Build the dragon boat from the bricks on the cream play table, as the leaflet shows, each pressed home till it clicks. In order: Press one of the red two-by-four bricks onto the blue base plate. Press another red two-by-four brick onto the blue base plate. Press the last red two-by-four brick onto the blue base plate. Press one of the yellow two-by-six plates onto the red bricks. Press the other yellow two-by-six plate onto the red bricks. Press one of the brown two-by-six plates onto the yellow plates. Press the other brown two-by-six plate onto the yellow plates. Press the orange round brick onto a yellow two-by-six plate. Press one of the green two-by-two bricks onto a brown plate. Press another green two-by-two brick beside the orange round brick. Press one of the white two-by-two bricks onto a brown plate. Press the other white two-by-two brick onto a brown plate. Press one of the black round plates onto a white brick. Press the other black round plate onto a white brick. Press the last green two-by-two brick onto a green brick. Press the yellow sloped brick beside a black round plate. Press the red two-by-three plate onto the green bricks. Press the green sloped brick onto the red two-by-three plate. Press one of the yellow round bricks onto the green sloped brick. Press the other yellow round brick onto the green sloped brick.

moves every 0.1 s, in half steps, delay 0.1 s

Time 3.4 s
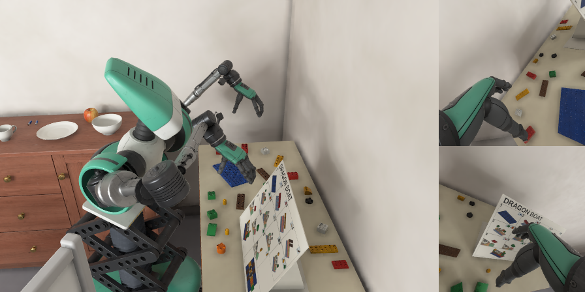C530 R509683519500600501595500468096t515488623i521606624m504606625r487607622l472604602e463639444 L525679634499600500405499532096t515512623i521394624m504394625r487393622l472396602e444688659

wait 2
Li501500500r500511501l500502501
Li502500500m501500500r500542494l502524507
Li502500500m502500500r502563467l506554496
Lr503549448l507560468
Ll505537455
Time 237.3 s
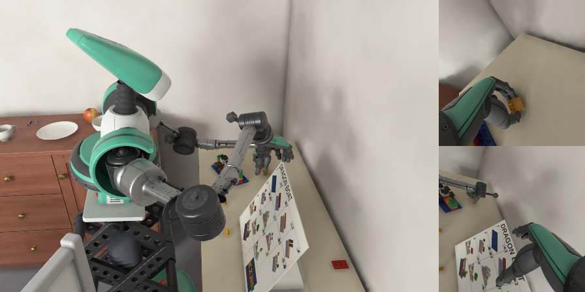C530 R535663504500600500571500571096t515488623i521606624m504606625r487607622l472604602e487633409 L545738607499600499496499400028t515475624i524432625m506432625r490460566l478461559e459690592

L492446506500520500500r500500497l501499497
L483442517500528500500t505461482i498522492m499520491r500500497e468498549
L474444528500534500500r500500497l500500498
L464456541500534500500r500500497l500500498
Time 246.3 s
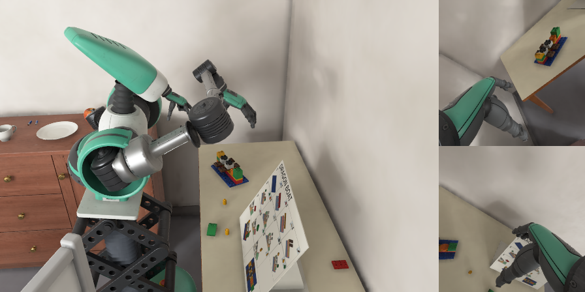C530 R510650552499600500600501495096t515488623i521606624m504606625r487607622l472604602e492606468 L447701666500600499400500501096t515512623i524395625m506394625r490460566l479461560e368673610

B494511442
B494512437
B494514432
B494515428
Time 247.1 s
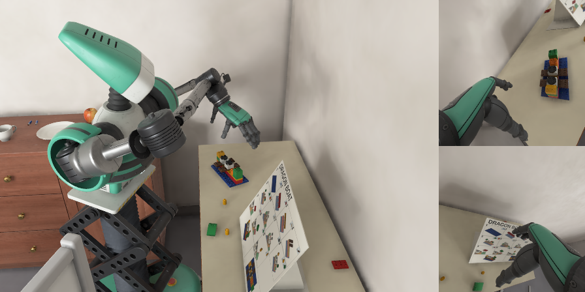C530 R512650520499600501589501455096t515488623i521606624m504606625r487607622l472604602e462606451 L501701650500600499409500541096t515512623i524395625m506394625r490460566l479461560e404673631

B493516416
B493516416
B493517417
B493517418
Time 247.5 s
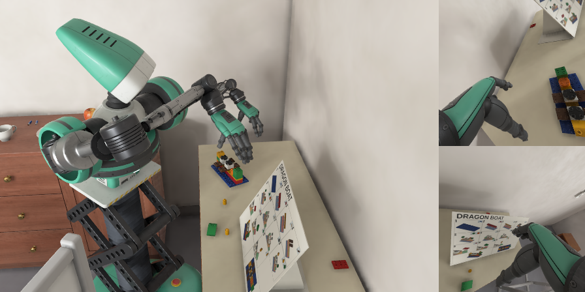C530 R505650498500600501573501431096t515488623i521606624m504606625r487607622l472604602e436606447 L532701626499600500425500566096t515512623i524395625m506394625r490460566l479461560e437673635

B493516419
B493515422
B493514425
B494514427
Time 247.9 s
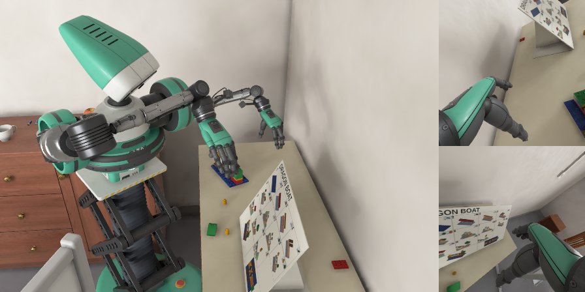C530 R497650485500600501557501418096t515488623i521606624m504606625r487607622l472604602e420606448 L550701604499600500440500580096t515512623i524395625m506394625r490460566l479461560e456673633

B494514431
B494513436
B495511441
B495510446
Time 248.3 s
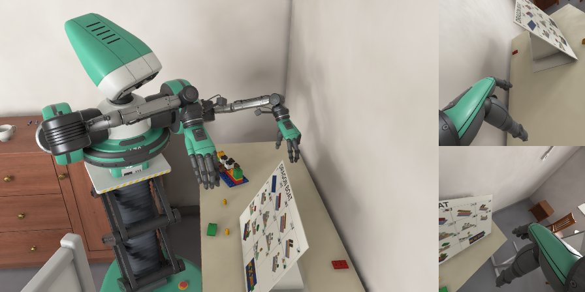C530 R485650472500600501537501407096t515488623i521606624m504606625r487607622l472604602e400606454 L564701576499600500460500592096t515512623i524395625m506394625r490460566l479461560e481673625

B495509452
B496508458
B497507465
B498506472
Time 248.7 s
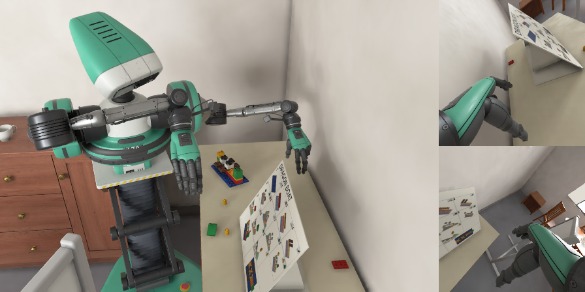C530 R477650466500600501525501403096t515488623i521606624m504606625r487607622l472604602e392606459 L568701561499600500471500596096t515512623i524395625m506394625r490460566l479461560e491673619

B498504478
B498503485
B499501493
hold
